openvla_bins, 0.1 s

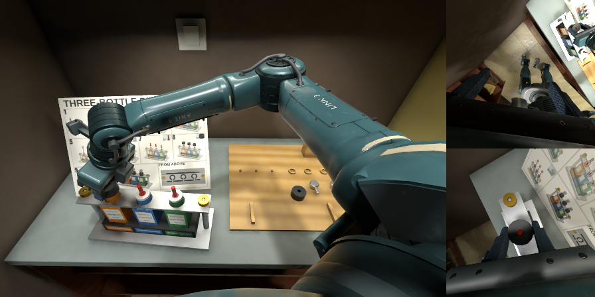R -268 88 483, -41 60 69, 27 -64 72, 42. L -381 -6 17, 0 75 66, 82 -38 43, 110. Base. Head -35 41. Camera 549, 0 -75 -66

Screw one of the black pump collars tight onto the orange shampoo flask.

128 129 128 128 128 128 76 128 128 128 128 128 128 255 128 128 128 128 128
